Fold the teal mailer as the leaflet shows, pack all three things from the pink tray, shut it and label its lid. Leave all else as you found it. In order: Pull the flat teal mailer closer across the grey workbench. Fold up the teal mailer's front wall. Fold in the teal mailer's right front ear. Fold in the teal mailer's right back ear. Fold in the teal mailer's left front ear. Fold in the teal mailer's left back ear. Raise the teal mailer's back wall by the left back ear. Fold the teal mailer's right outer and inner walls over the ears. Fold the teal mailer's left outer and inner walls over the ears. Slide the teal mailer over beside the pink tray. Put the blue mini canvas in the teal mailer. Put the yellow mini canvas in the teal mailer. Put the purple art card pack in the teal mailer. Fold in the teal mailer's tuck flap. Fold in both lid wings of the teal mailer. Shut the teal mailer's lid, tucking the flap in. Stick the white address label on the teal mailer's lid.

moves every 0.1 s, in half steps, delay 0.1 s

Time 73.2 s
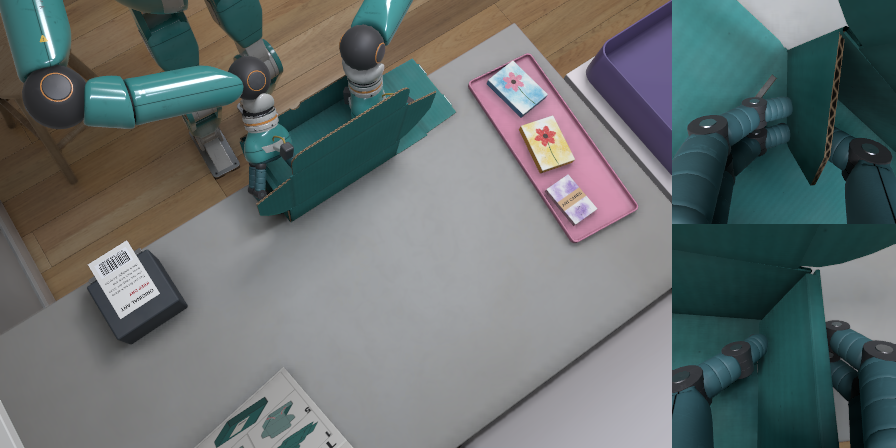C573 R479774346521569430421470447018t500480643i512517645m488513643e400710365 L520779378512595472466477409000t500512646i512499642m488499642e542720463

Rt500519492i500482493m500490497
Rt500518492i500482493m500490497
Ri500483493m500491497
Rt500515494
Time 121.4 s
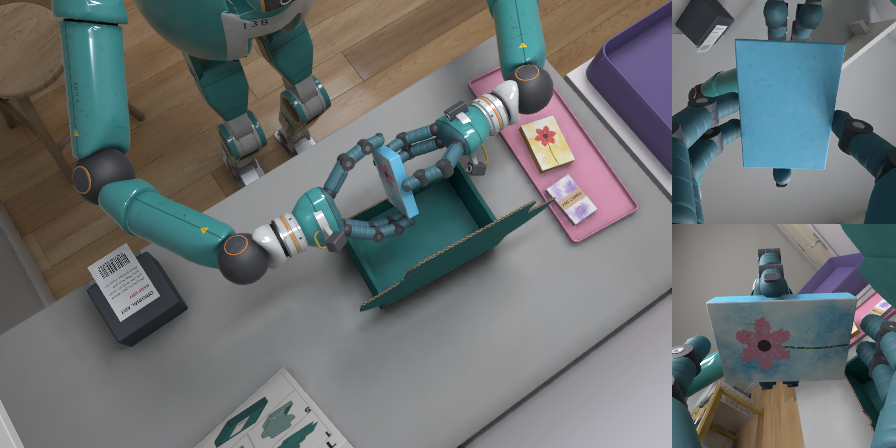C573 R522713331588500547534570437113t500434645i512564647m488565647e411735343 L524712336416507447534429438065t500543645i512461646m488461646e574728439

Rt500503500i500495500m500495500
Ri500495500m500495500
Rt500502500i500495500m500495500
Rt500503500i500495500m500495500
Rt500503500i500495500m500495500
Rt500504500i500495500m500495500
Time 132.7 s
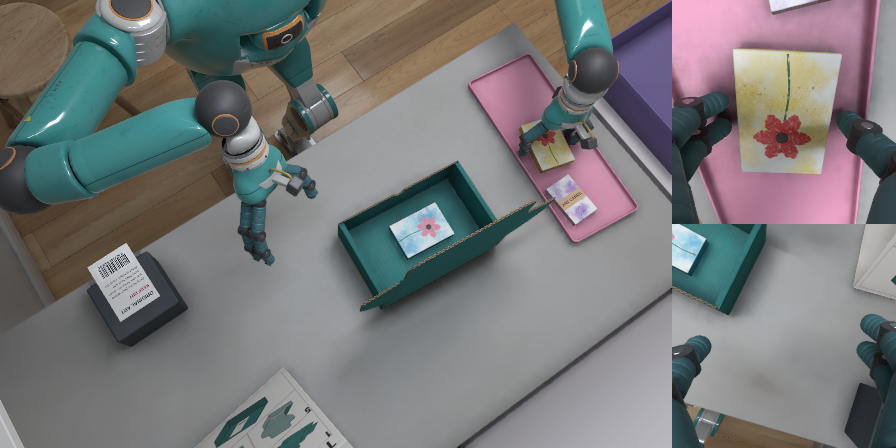C573 R484732323529588463445483418116t500433645i512566647m488567646e396701329 L606778377502600493405500468083t500551645i512450646m488450646e598729455

hold
hold
Rt500508500i500492500m500491500 L500504500t500494500i500505500m500506500
Rt500512500i500488500m500488500
Ri500488500m500488500 L500504500i500505500
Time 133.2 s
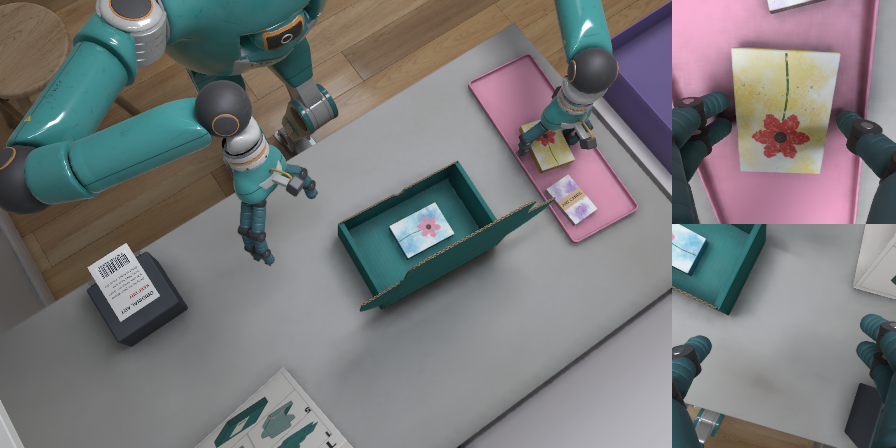C573 R484732323529588463445484418112t500435645i512564647m488565647e397701329 L605778377502600493405500468082t500550645i512451646m488451646e598729455

Rt500507500i500488500m500488500 Li500505500m500506500
Rt500505500i500488500m500488500 Li500505500
Rt500504500i500488500m500488500 Lt500504500i500505500
Rt500506500i500488500m500488500 Li500505500m500506501
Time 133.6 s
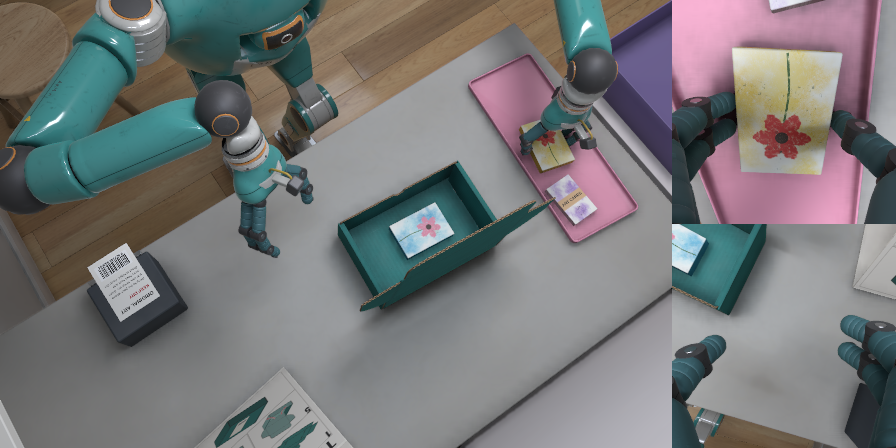C573 R484732323529588463445484418086t500446645i512549647m488549647e397701328 L605778377503600493405501468072t500545645i512457646m488455646e598729455

Rt500508500i500488500m500488500 Li500505500
Rt500509500i500488500m500488500 Li500505500
Rt500510500i500488500m500488500 Li500505500m500505500
Rt500509500i500494500m500490500 Li500505500m500505500
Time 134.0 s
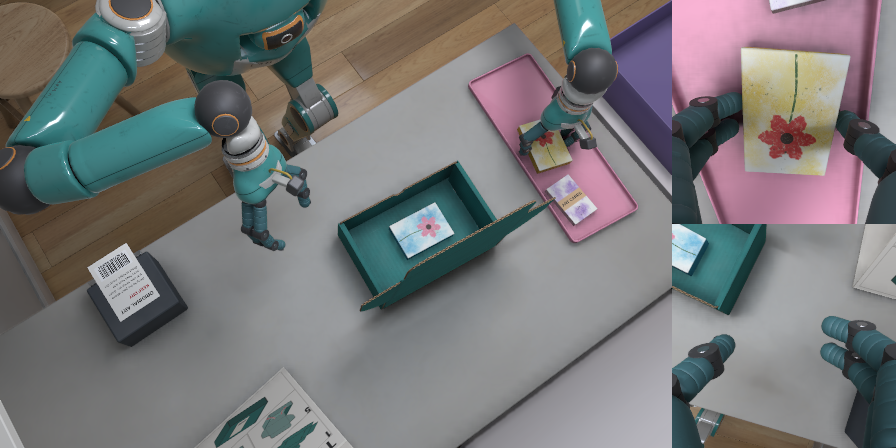C573 R483732323529588463445484418064t500454645i512535647m488535647e397701328 L605778377503600493405501468072t500549645i512462646m488456646e598729455

Rt500512500i500495500m500495500 Li500501500
Rt500512500i500496500m500496500 Li500499500m500505500
Rt500508500i500499500m500499500 Lm500505500
Rt500502499i500495499m500495499 Lm500505500
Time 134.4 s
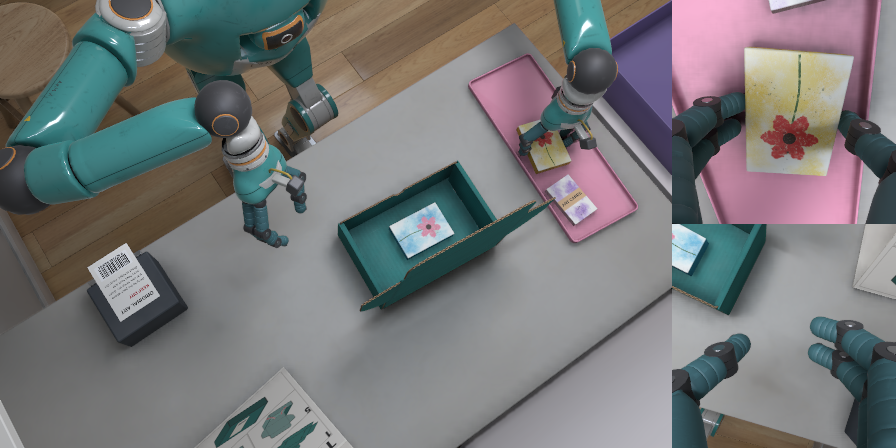C573 R483732323529588463445484418043t500467645i512527647m488526647e397701329 L605778377503600493405501468071t500550645i512464647m488458646e598729455

Rt500504500i500499500m500499500 Lm500505500
Rt500503500i500497500m500498500 L500502500m500505500
Rt500508499i500495499m500496499 L500498500
Rt500501500i500499500m500500501 Lm500505500
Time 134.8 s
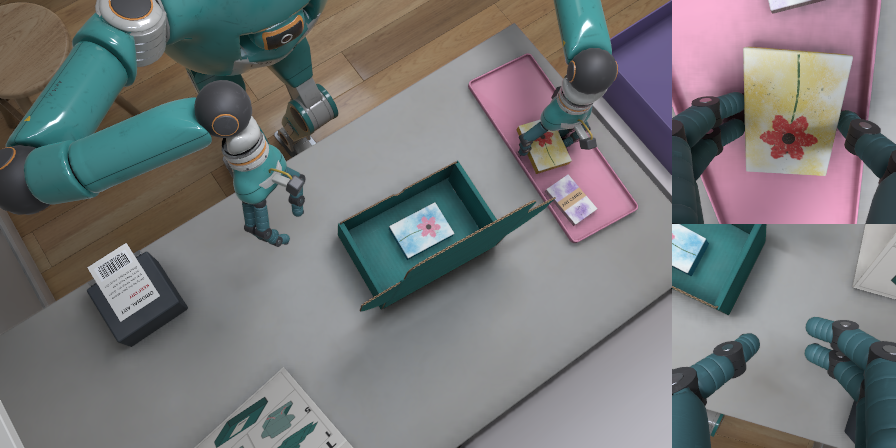C573 R483732323529588463445484418034t500473645i512524646m488524646e397701329 L605778377503600493405501468070t500550645i512463647m488462646e598729455

Ri500502500m500502500 L500498500m500505500
Rt500498501 Lt500498500m500500501
Rm500502500 Lt500492500i500504500m500503500
Lt500487500i500508499m500506499
L500492500t500486499i500510498m500510498
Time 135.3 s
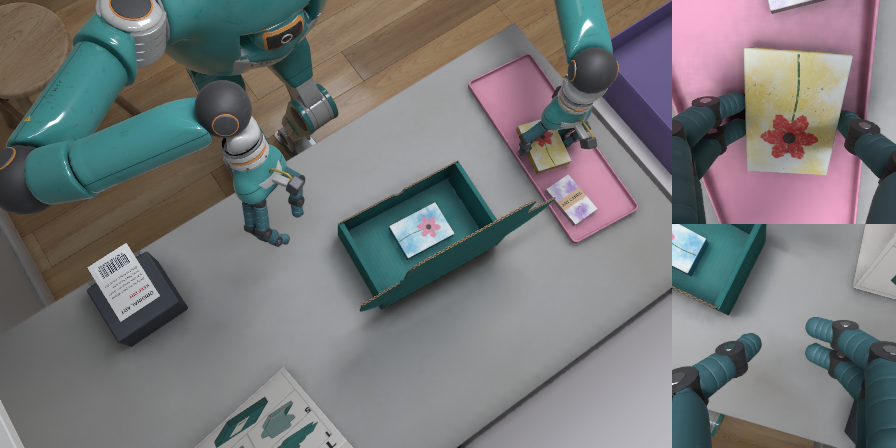C573 R484732323529588463445483418034t500473645i512525646m488525646e397701329 L605778377502600493405500468068t500548645i512464647m488464647e598729455

L500478500m500511498
L500468500t500487499i500511498m500511498
L500468500i500510499
L500476500
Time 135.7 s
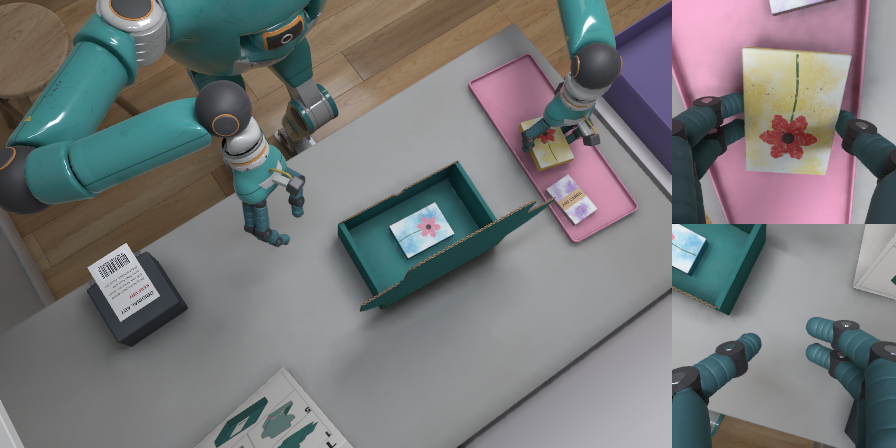C573 R484732323529588463445483418034t500473646i512525646m488525646e397701329 L605774377502600493405500468065t500547645i512465646m488464646e598728455

hold
hold
hold
hold
L479466484
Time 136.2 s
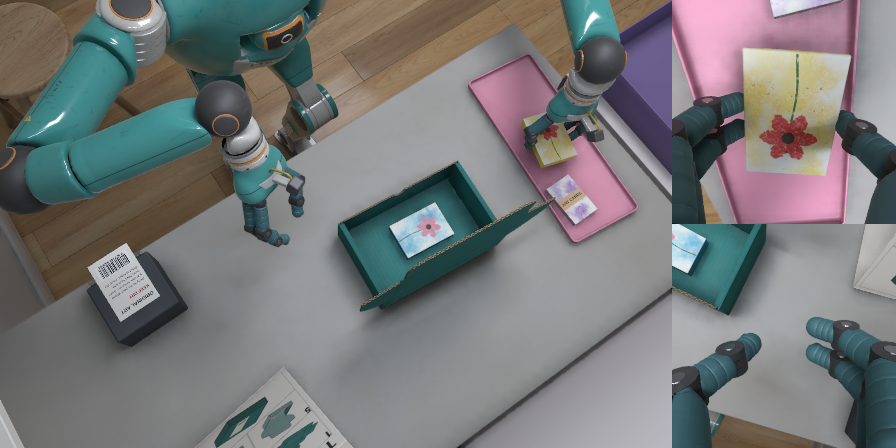C573 R484732323529588463445484418034t500473646i512525646m488525646e397701329 L605771377502600493405500468065t500547645i512465647m488464646e598726454

L455432467498498500500
L436432455496494498500
L426448445496492498500e484470445
L423460442496492498500e482466445
